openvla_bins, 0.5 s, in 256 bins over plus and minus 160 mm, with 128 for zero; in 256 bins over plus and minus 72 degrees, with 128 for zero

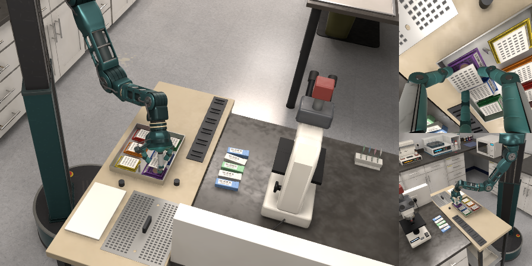R -153 109 1651, -8 74 67, -23 -66 71, 56, tips 0 -37 152, 31 18 152, -32 18 153. Base. Camera 2136, 8 -74 -66

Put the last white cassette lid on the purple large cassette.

125 130 126 128 128 128 71 128 128 128 128 128 128 128 128 128 128 128 128
